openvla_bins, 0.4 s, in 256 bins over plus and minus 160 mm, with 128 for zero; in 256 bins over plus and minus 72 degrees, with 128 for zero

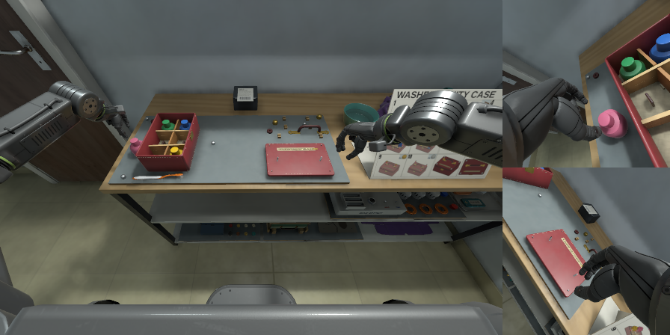R 260 -43 498, 0 61 79, -34 -74 57, 19, tips 12 24 105, 20 55 106, 6 55 106, -9 34 55, -18 33 50. L -442 -133 639, 0 62 79, 27 76 -59, 30, tips 12 -10 104, 13 -69 105, 5 -37 62, -8 -34 56, -17 -33 50. Base. Head 0 52. Camera 1311, 0 -61 -79

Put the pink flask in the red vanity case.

128 128 128 128 128 128 61 128 128 128 128 128 128 128 128 128 128 128 128 128 128 128 129 145 151 128 128 128 95 128 128 128 128 128 128 128 128 128 128 128 128 128 128 128 128 128 128 128 128
